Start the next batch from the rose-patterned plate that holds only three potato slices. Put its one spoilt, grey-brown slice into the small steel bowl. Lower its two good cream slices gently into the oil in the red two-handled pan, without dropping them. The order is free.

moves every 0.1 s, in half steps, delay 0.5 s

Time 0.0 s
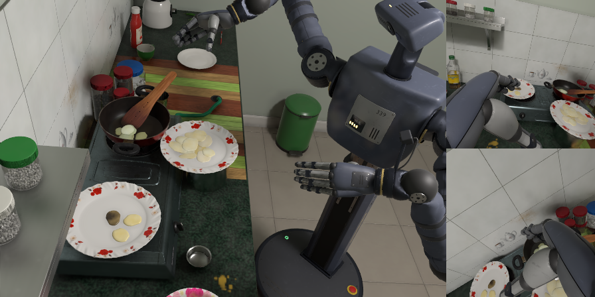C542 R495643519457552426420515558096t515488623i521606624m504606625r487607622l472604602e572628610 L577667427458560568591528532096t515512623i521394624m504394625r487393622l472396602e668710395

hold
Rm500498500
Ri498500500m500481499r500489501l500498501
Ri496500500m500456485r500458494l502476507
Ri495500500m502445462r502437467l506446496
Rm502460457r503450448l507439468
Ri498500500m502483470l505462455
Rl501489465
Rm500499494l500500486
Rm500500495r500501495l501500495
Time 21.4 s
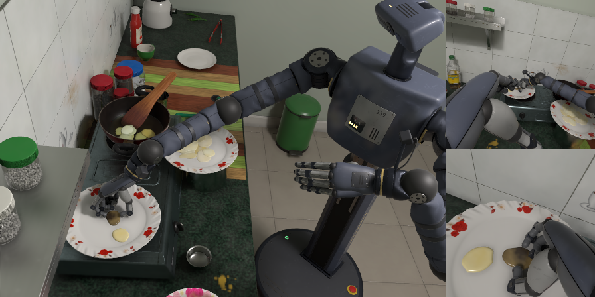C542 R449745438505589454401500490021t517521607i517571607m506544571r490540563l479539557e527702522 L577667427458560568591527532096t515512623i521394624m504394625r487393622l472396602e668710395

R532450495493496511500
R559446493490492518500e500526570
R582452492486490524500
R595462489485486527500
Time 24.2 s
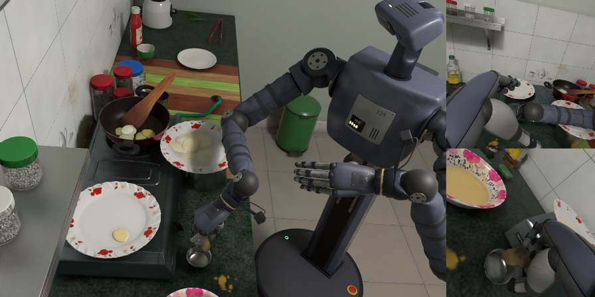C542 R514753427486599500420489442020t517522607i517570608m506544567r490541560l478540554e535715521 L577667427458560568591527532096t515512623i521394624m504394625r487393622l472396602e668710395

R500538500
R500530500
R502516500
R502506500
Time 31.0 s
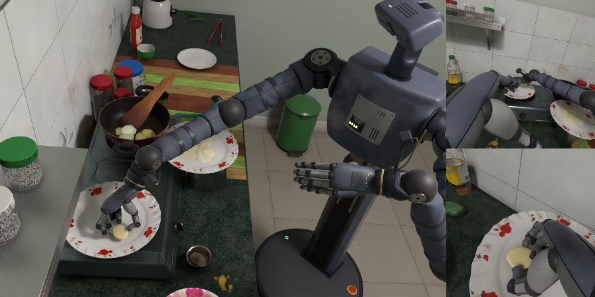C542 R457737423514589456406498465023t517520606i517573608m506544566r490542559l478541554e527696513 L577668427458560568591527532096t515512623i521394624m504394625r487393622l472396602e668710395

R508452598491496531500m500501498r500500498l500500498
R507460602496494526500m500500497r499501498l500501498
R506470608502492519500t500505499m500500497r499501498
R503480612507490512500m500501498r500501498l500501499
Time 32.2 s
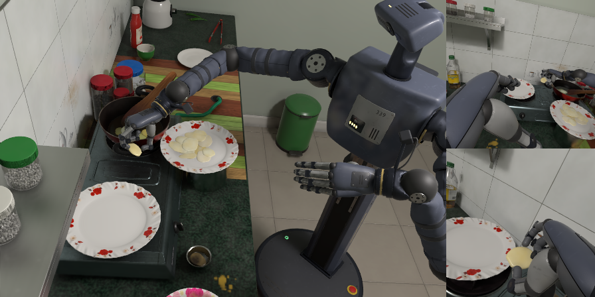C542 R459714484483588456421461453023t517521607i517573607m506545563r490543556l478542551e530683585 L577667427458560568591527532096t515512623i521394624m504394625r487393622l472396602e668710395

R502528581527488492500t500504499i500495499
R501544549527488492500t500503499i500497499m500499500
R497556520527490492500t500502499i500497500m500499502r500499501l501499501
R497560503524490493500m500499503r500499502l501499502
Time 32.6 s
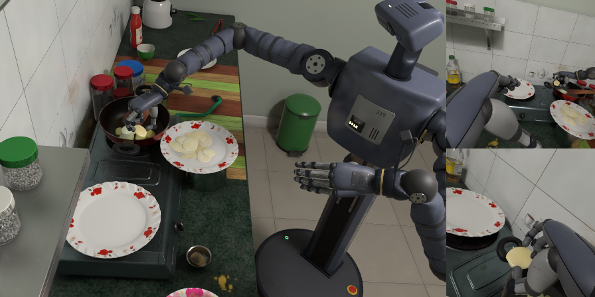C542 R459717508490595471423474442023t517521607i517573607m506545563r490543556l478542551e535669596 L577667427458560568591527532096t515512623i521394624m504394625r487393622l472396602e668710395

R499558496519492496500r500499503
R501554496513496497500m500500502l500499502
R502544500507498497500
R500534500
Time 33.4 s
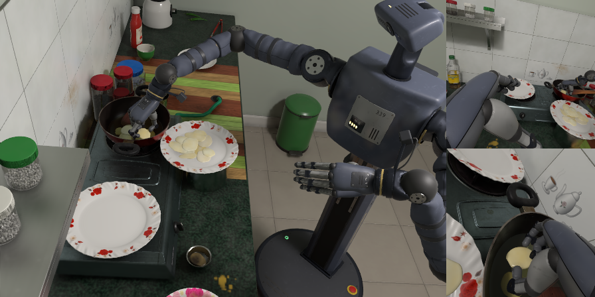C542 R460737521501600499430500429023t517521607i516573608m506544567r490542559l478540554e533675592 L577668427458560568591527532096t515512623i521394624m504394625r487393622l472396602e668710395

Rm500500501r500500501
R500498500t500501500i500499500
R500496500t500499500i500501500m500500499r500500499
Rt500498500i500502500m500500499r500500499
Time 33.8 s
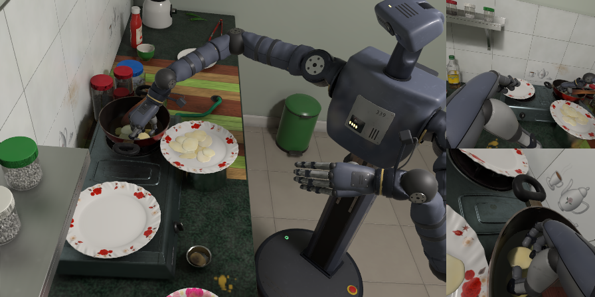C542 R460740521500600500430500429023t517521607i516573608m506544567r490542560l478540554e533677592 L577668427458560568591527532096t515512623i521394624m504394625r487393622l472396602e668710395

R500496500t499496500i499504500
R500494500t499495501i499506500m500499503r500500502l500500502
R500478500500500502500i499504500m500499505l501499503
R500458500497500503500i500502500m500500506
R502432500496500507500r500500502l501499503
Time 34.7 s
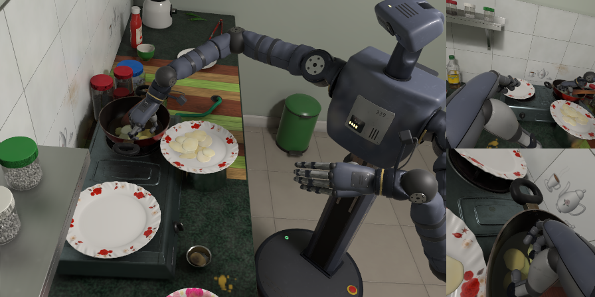C542 R459735521499600500430499429031t516515608i516579608m506543572r490542561l479539557e533674593 L577668427458560568591527532096t515512623i521394624m504394625r487393622l472396602e668710395

R549422491484500525500r500499501e550422540
R560430489483500527500r500499501e555432537
R560436487482500527500
R550452489485498521500
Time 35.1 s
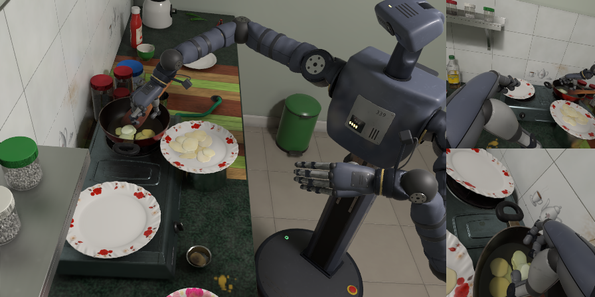C542 R462716520490599494431489429031t516515608i516579608m506544574r490541564l479539559e538664598 L577668427458560568591527532096t515512623i521394624m504394625r487393622l472396602e668710395

R537466490489498514500r500500501
R518482494494500507500
R505494497498500501500
hold
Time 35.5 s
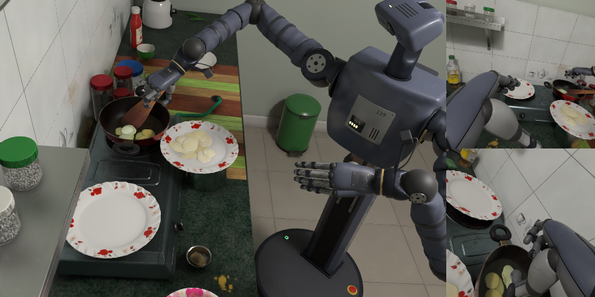C542 R472700518470594482435467432031t516515608i516579608m506544574r490540565l479539559e549649606 L577668427458560568591527532096t515512623i521394624m504394625r487393622l472396602e668710395

R500502502500500500500
hold
hold
hold
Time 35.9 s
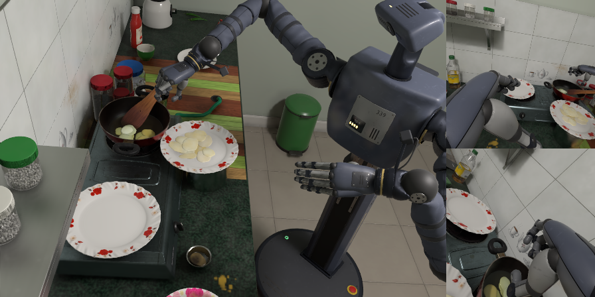C542 R477695516464591477438459433031t516515608i516579608m506544574r490540566l479539559e553647609 L577667427458560568591527532096t515512623i521394624m504394625r487393622l472396602e668710395

hold
hold
hold
hold
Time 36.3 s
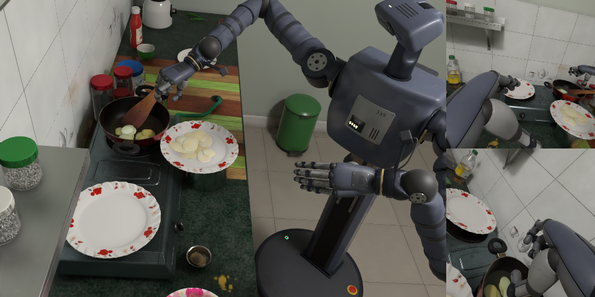C542 R477695516464591477438459433031t516515608i516579608m506544574r490540566l479539559e553647609 L577667427458560568591527532096t515512623i521394624m504394625r487393622l472396602e668710395

hold
hold
hold
hold
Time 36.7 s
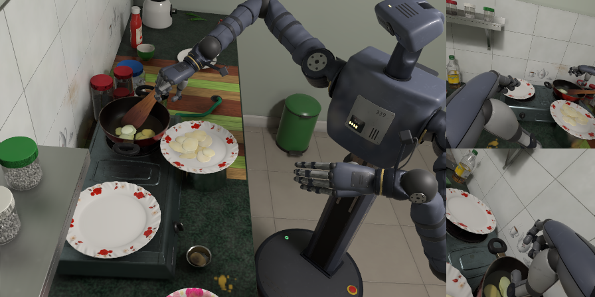C542 R477695516464591477438459433031t516515608i516579608m506544574r490540566l479539559e553647609 L577668427458560568591527532096t515512623i521394624m504394625r487393622l472396602e668710395

hold
hold
hold
hold
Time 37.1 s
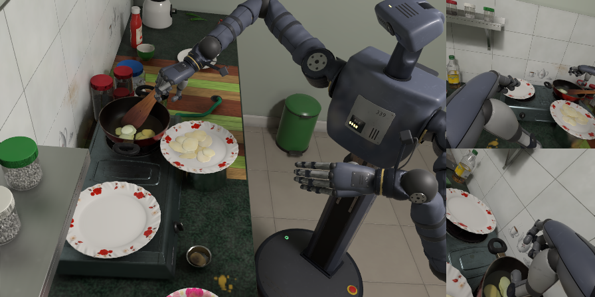C542 R477695516464591477438459433031t516515608i516579608m506544574r490540566l479539559e553647609 L577667427458560568591527532096t515512623i521394624m504394625r487393622l472396602e668710395

done
